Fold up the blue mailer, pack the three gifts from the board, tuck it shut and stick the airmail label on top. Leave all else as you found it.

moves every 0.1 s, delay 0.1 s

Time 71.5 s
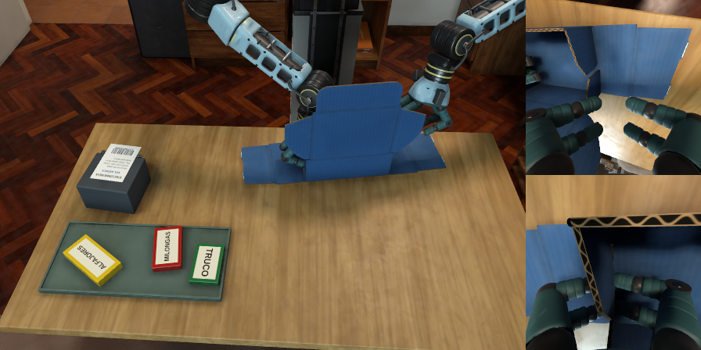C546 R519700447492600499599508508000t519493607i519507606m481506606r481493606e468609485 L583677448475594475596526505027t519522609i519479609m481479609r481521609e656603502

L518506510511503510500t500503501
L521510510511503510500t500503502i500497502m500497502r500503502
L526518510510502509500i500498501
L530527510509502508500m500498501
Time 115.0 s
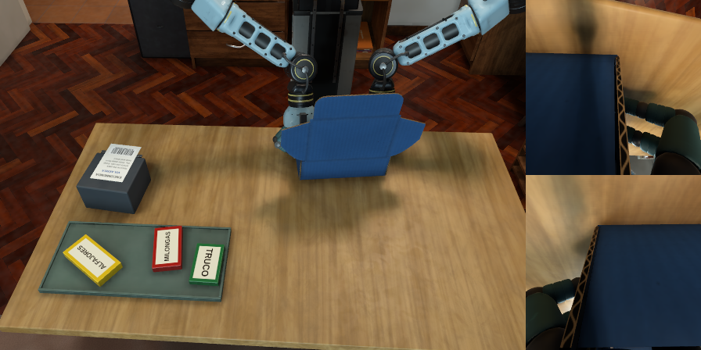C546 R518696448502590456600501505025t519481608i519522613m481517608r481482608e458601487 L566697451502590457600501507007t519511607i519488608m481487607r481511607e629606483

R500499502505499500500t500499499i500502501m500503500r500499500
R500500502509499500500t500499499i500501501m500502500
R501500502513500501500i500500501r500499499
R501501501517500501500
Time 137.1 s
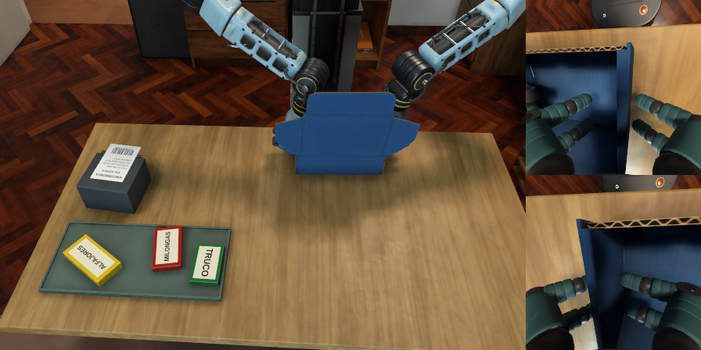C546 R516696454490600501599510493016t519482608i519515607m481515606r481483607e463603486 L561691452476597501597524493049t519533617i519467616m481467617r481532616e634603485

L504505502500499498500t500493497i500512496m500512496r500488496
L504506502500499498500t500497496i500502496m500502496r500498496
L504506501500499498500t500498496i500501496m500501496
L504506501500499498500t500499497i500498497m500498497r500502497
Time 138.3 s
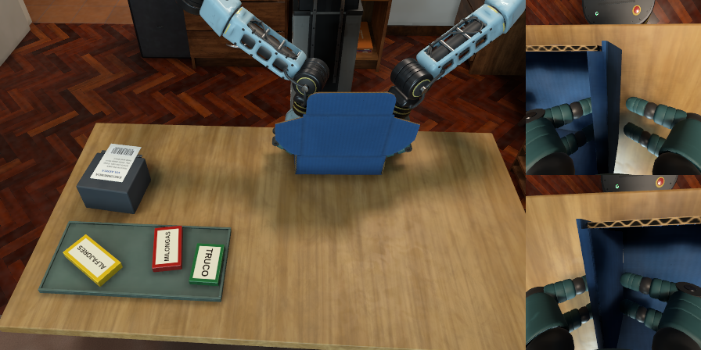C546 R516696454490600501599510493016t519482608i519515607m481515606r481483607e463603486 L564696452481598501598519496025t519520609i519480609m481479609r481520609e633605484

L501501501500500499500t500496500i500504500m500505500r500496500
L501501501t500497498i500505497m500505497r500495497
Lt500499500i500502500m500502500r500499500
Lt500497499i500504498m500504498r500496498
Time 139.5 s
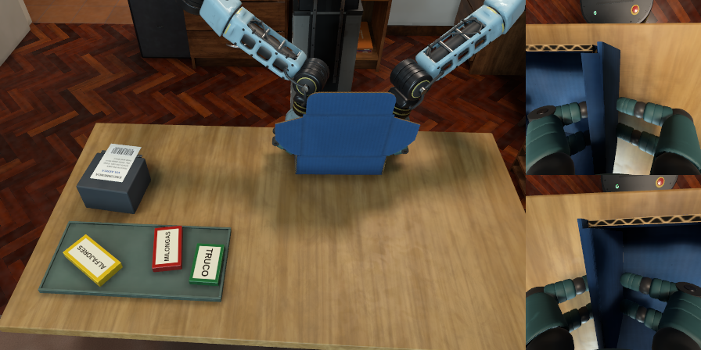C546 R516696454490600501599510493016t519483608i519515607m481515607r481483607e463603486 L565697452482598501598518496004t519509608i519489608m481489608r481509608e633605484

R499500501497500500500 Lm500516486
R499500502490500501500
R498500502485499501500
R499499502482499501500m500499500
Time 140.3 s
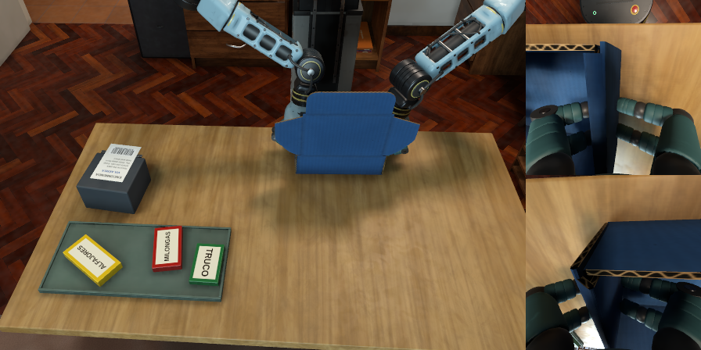C546 R515696453488595471599510492016t519483608i519515607m481515606r481483607e461601486 L565697452483598501598517496003t519509607i519490607m481490608r481509607e633605484

R499500502485499501500
R500500502490500500500
R500500501496500500500
R500500501i500501500
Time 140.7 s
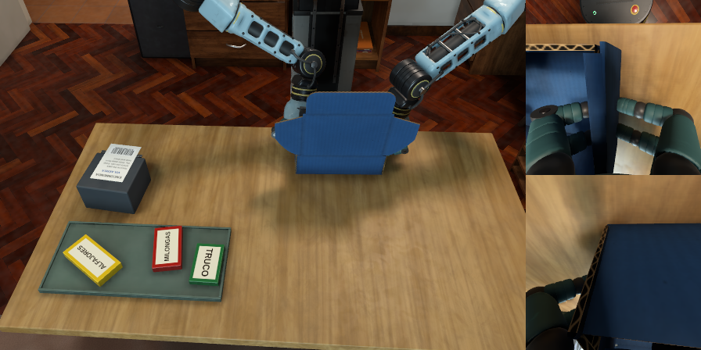C546 R515696453488589456599509491016t519483608i519515607m481515606r481483607e461602486 L565697452483598501598517496003t519509607i519490607m481490608r481509607e633605484

Rt500504501i500503502m500498503r500503502
hold
Rt500504501i500502502m500498503r500503502
Rt500504500m500503501r500504501
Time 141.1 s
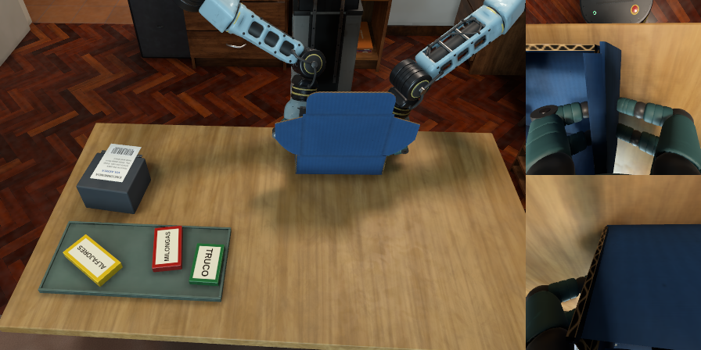C546 R515696453488589455599509491015t519486609i519518608m481514608r481485608e461602486 L565697452483598501598517496003t519509607i519490607m481490608r481509607e633605484

Rt500505501r500504501
Rt500499500r500505500
Rt500500499m500499500r500501500
Rt500504496i500492496m500491495r500506495
Rt500510493i500485490m500484490r500513489
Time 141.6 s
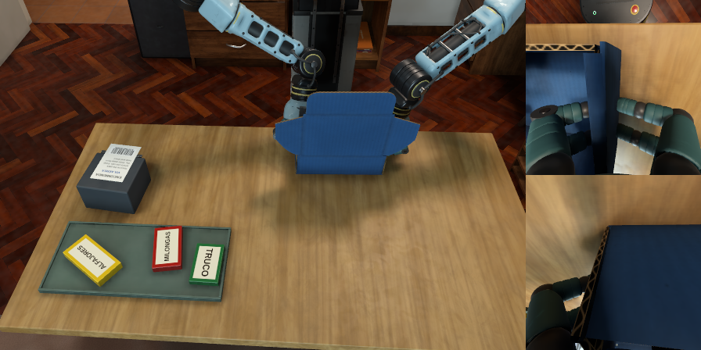C546 R515696453488589456599509491014t519488609i519518609m481516609r481489610e461602486 L565697452483598501598517496003t519509607i519490607m481490608r481509607e633605484

Rt500512490i500481485m500482485r500517484 Lt500492494m500516485
Rt500510492i500487490m500486488r500515487
Rt500509493i500490493m500487489
Rm500487490r500514488
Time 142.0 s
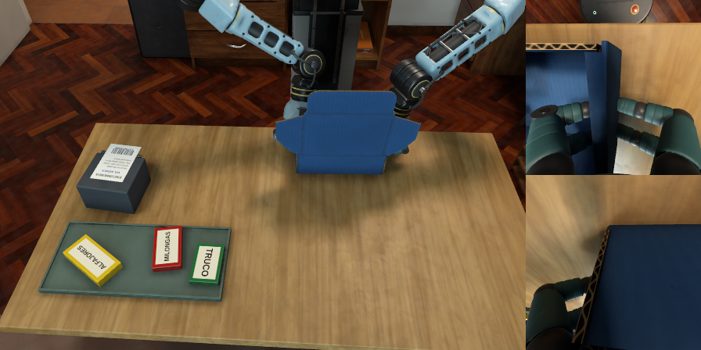C546 R515696453488589456599510491003t519491607i519511605m481510606r481491607e461602486 L565697452483598500598517496003t519510607i519490607m481490608r481509607e633605484

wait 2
R501502501t500506495i500493495m500490493r500510492
R501505501t500505497i500496497m500493495r500508494
R501508502t500504498i500497499m500494497r500506496
R501511502t500503498i500499499m500496497r500505496
R501513502
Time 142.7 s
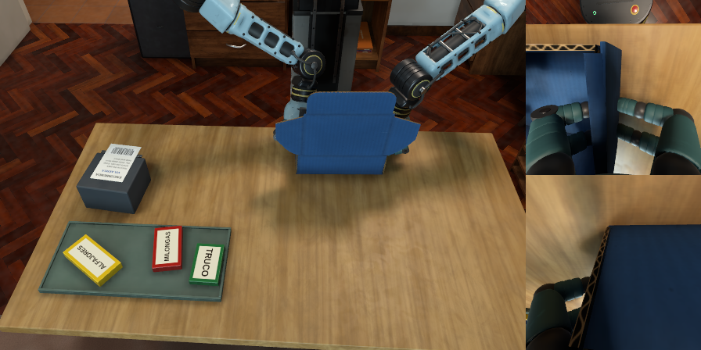C546 R515697453488589456599509491004t519491607i519511605m481511607r481491607e461602486 L565697452483598501598517496003t519510607i519490607m481490608r481509607e633605484

R500515501t500502499m500497498r500504497
R500515501i500500501r500504498
R500515501m500498500
Ri500501501r500504499
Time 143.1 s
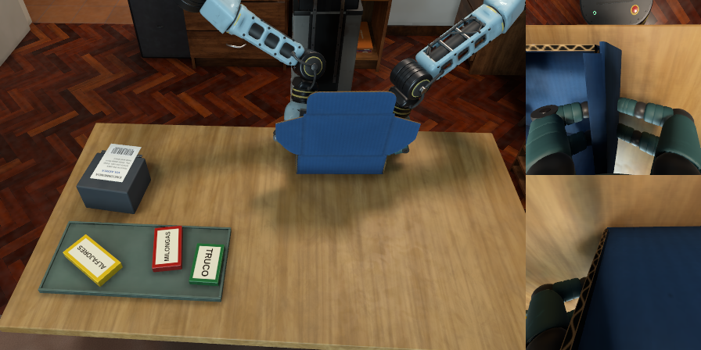C546 R515697453488589457599509491005t518490607i519511605m481510606r481490606e461603486 L565697452483598501598517496003t519510607i519490607m481490608r481509607e633605484

Rt500502499m500499500r500503499
Rt500501500r500501500
Rt500499500i500501500m500501500r500499500
Rt500498500i500502500m500503500r500498500
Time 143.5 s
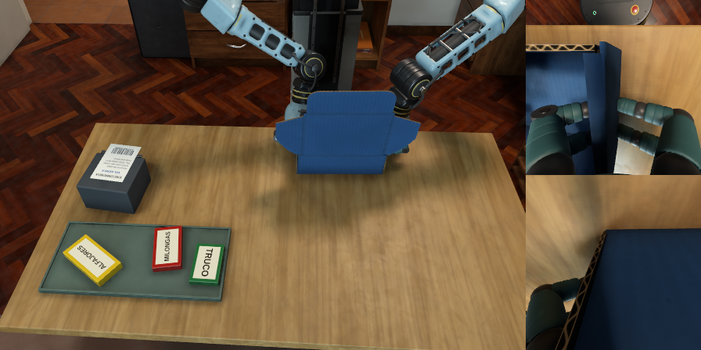C546 R515698454487590458599510491007t518489607i519512606m481510606r481489607e462603486 L565697452483598501598517496003t519509607i519490607m481490608r481509607e633605484

Ri500502500
Ri500502501m500502500r500500499
hold
Rt500501499i500503502
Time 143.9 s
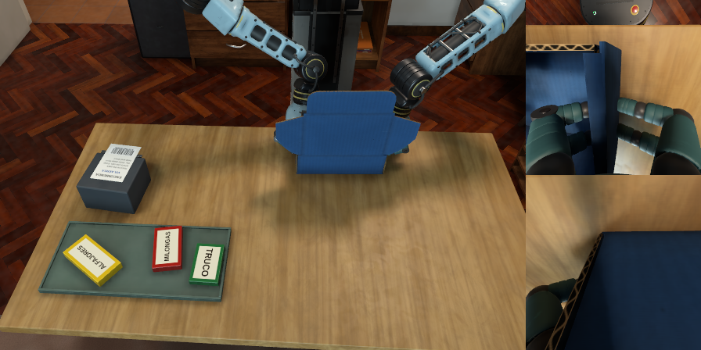C546 R516699454487590458599510491009t518486608i519511603m481513606r481485607e462604486 L565697452483598501598517496003t519509607i519490607m481490608r481509607e633605484

Ri500503503
R497509500497500501500r500502499
R497509500497501504500i500504504
Rt500502499
Ri500505506
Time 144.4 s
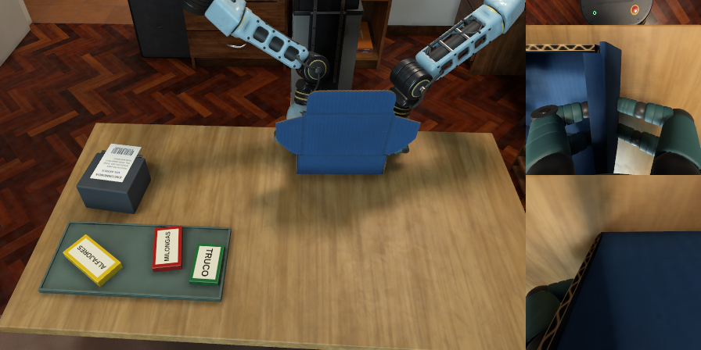C546 R516699454484589458599513489009t518486607i519511602m481513606r481486607e464604486 L565697452483598501598517496003t519509607i519490607m481490608r481509607e633605484

Rr500502499
Ri500506507r500503499 Lt500492495i500515486r500485487
hold
Rt500502499i500507508
R497509501
R497509501497500501500i500508509
hold
Rt500502499i500509510r500503498
Rt500499501i500505510m500499503r500499501
R497509500497499499500t500500501i500505507m500501502r500501501
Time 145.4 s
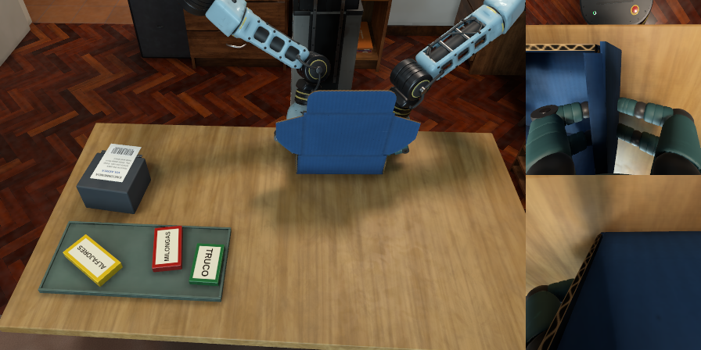C546 R516699454484589458599513489009t518486607i519511602m481513606r481486607e464604486 L565697452483598501598517496003t519510607i519490607m481490608r481509607e633605484

R498508501497498497500t500502500i500502505m500498500r500503499
R497508501497497496500t500504498i500500503m500496497r500506497
R497508501497497496500e490508505
R497508500498497496500i500499503m500496498r500506497e489510506
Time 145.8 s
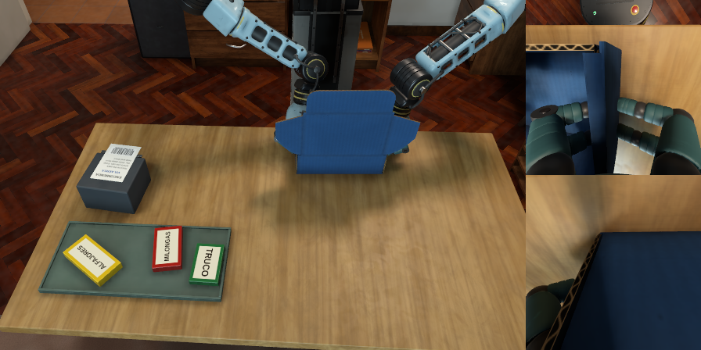C546 R516699454487589457599510490008t518486607i519510602m481511606r481486608e463604486 L565697452483598501598518496003t519509607i519490607m481490608r481509607e633605484

Rt500504499e489510506
R497507500497497497500
hold
hold
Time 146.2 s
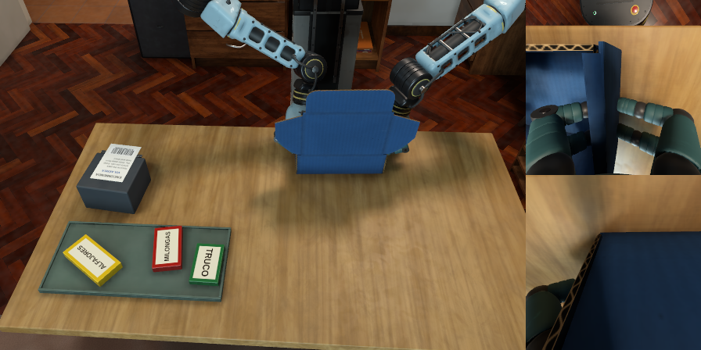C546 R516699454488590457599509491006t518486607i519509603m481509605r481486608e461606487 L565696452483598500598517496003t519509607i519490607m481490608r481509607e633605484

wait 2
R497508500497498498500t500507496i500497500m500495497r500511493
R497508500497499499500t500511493i500492496m500490492r500517487
Rt500511492i500491495m500489491
Rt500510493r500516487
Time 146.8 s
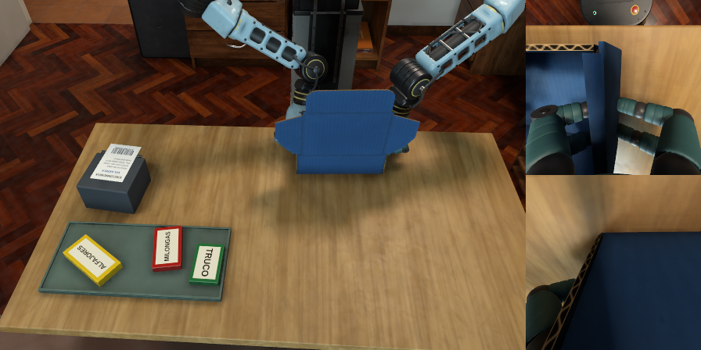C546 R516699454485589458599511490003t518487607i519507602m481507605r481488607e461606487 L565696452483598500598517496003t519509607i519490607m481490608r481509607e633605484

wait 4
Lt500492496i500515485
hold
hold
R498504501497498499500t500507496i500496499m500494496r500512491
R498501501t500506497i500498500m500496497r500510493
R498498500t500504498i500500502m500498499r500508495
R498496500497497496500t500503498i500501502m500499499r500506496 L499500500
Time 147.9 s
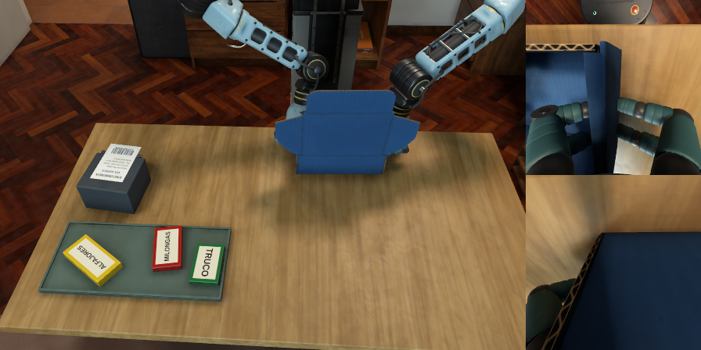C546 R516699454485589458599512489003t518487607i519507603m481508605r481487608e462606487 L565697452483598501598517496003t519510608i519490607m481490608r481509607e633605484

R499494500497496494500t500503498i500502502m500500499
R500493502498495492500t500503498m500500499r500505496
R500493502499495492500t500503498r500505496
R500494502t500502498m500501500r500504497
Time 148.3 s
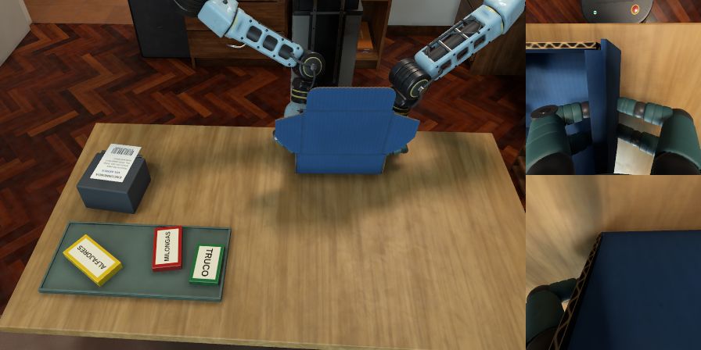C546 R515697453489589456599508491007t518486609i519509605m481509606r481486609e460606487 L564696452483598500598517496003t519509608i519490607m481490607r481509607e633605484

R500496501499496495500t500501499m500499500r500502499
R500498501t500499500i500500499m500501500r500499500
Rt500497500i500502500m500502500r500497500
R499499501499499499500t500495500i500504500m500504500r500495500
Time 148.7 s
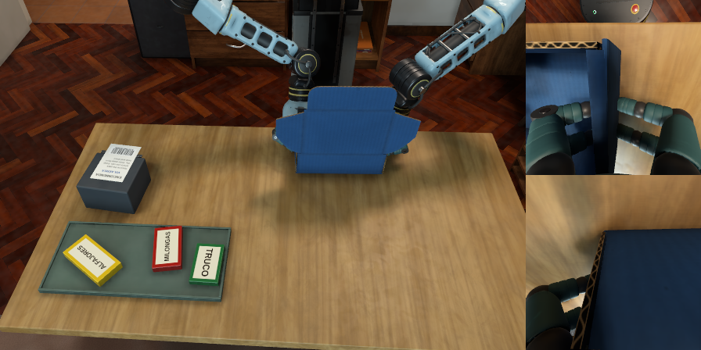C546 R516696453494589456600504494008t518485609i519510605m481510606r481486609e457604489 L565697452483598500598517496003t519509608i519490607m481490607r481509607e633605484

Rt500497500
R500500501
Ri500503501m500504501
Ri500504502m500504502
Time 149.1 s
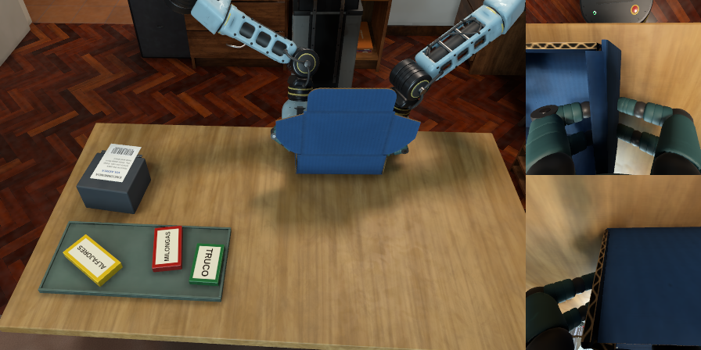C546 R516696453495589455600503494015t518482609i519514605m481514606r481481609e456604489 L565697452483598501598517496003t519509608i519490607m481490607r481509607e633605484

Rt500499500i500504503m500504502
Ri500504503m500503502
hold
Rm500502501
hold
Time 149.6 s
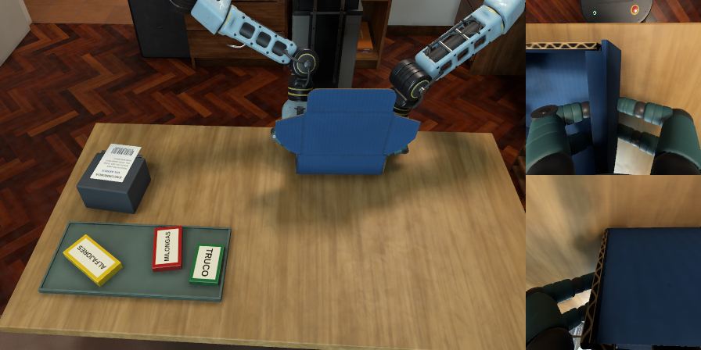C546 R516696453495589455600503495021t518481609i519519609m481519609r481481609e456604489 L565697452483598501598517496003t519509608i519490607m481490607r481509607e633605484

Lt500494496i500513489m500512489r500489491
Lt500498499i500505497m500505497r500496498
Lt500501500i500499500m500499500r500501500
Lt500503500i500497500m500497500r500503500
Lt500505499i500495499m500495499r500505499
Lt500509500i500491500m500491500r500509500
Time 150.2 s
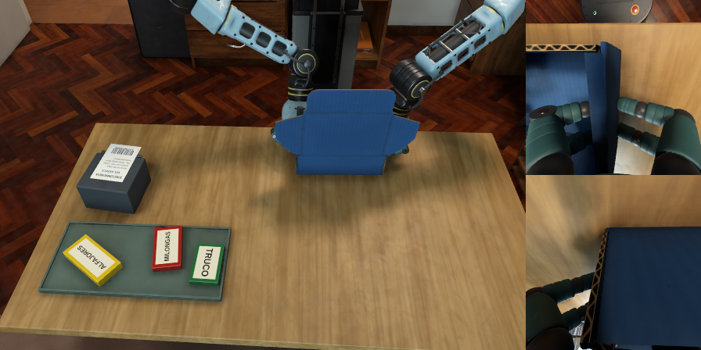C546 R516696453495589455600503495022t518481609i519519609m481519609r481481609e456604489 L565697452483598501598517496007t519511608i519488609m481488608r481511608e633605484

Lt500509501i500492500m500492500r500509501
Lt500505501i500495501m500495501r500505502
Lt500501501i500499501m500499501
hold
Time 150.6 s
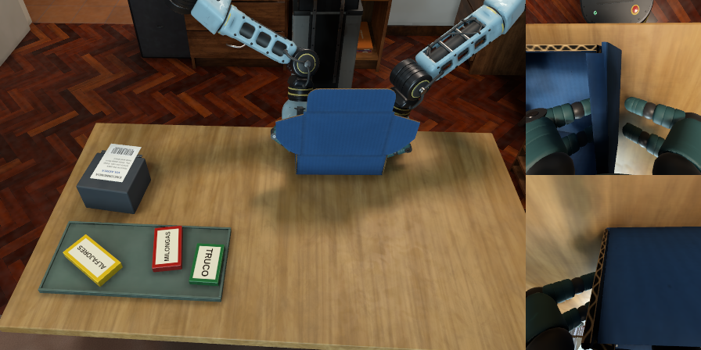C546 R516696453495589455600503495022t518481609i519519609m481519609r481481609e456604489 L565697452482598501598518496024t519520609i519480609m481480609r481520609e633605484

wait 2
R500500501500501501500t500505500i500495500m500495500r500505499
hold
R501500500i500495500m500495500r500505500
Rt500505500i500495500m500495500r500505500
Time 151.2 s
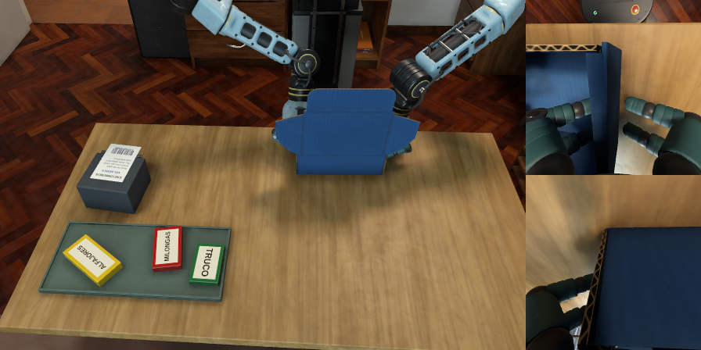C546 R516696453494589455600504494014t518485609i519515609m481515609r481485609e456605489 L565697452482598501598518496023t519520609i519481609m481480609r481520609e633605484

Rt500505500i500495500m500495500r500505500
Rt500505500i500495500m500495500r500505500
Rt501500500i500499500m500499500r500501500
Rt500501499i500498498m500498498r500502498
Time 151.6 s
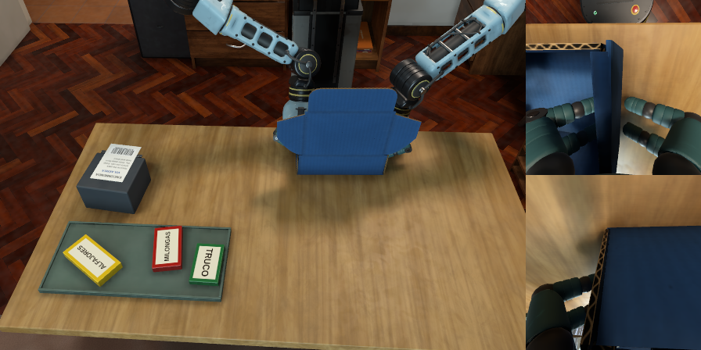C546 R516696453494589455600504494007t519488609i519511610m481512610r481488610e457605489 L565697452482598501598518496023t519520609i519481609m481480609r481520609e633605484

Rt500502498i500497497m500496497r500503497
hold
R499503501499501501500m500497498
R499506501499501502500
R499509501500501502500
R499512501
